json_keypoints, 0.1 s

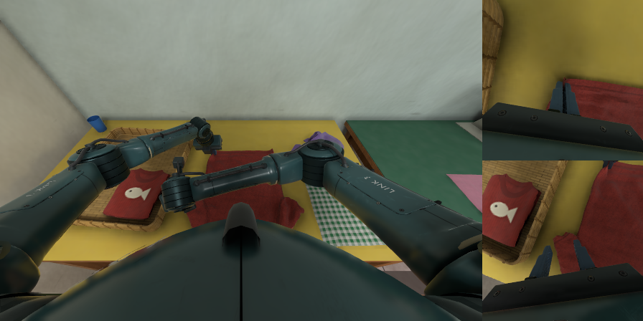R 360 175 107, 43 23 -87, 48 -88 0, 42. L 630 130 24, 31 -8 -95, -4 -100 8, 3. Base. Head 0 50. Camera 106 0 589, 64 0 -77, 0 -100 0
{"right": {"points": [307.7, 146.9, 211.4, 344.8, 202.2, 106.8, 374.4, 147.6, 106.9]}, "left": {"points": [592.8, 139.7, 138.0, 629.7, 118.2, 25.2, 630.5, 141.4, 23.5]}, "base": [0.0, 0.0, 0.000], "head": [0.000, 0.873]}

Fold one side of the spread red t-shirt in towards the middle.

{"right": {"points": [299.1, 159.2, 208.7, 336.1, 215.2, 104.4, 366.7, 161.1, 104.8]}, "left": {"points": [592.7, 139.9, 138.1, 629.6, 120.2, 25.2, 630.4, 140.1, 23.7]}, "base": [-0.1, 0.0, 0.000]}
